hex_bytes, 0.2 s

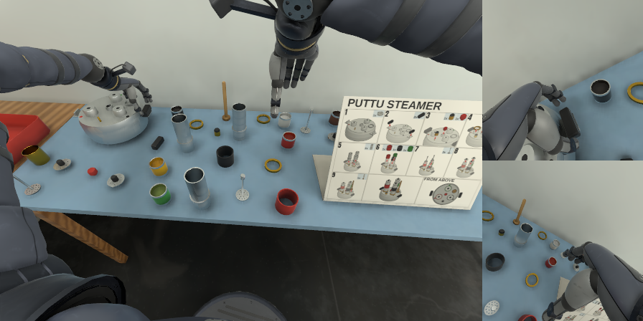R 79 222 374, 0 100 0, 25 0 97, 96, tips 15 -12 123, 21 106 124, 4 106 125, -13 107 122, -28 104 102. L -370 427 652, 18 98 1, -1 2 -100, 69, tips 15 -4 124, 24 -88 125, 7 -88 125, -10 -39 63, -22 -40 57. Base. Head 14 49. Camera 530, 0 75 66, 100 0 0

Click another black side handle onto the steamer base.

8008008008008008000008008008008008008008008008008008008008008008008C49557717D476C8C04AB800800800800800800800800800800802811803802814800800800800800
